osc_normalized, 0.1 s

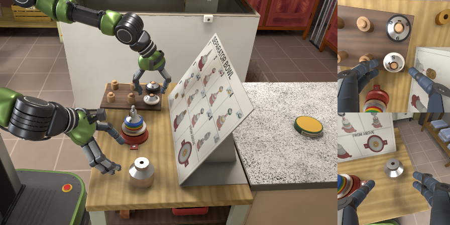R 506 -217 94, 68 0 -73, 1 -100 0, 81, tips 0 -50 145, 12 49 146, -12 49 146. L 562 131 68, 0 0 -100, 100 6 0, 64, tips 0 41 145, 12 -40 147, -12 -40 147. Base. Camera 647 -744 651, -2 79 -61, 100 5 4

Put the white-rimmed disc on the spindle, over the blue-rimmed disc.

[0.000, 0.000, 0.000, 0.000, 0.000, 0.000, -0.29, 0.000, 0.000, 0.000, 0.000, 0.000, 0.000, 0.000, 0.000, 0.000, -0.004, -0.005, -0.063, 0.000, 0.000, 0.000, -0.01, 0.000, 0.000, 0.000, 0.000, 0.000, 0.000, 0.000, 0.000, 0.000, 0.000, 0.000, 0.000]
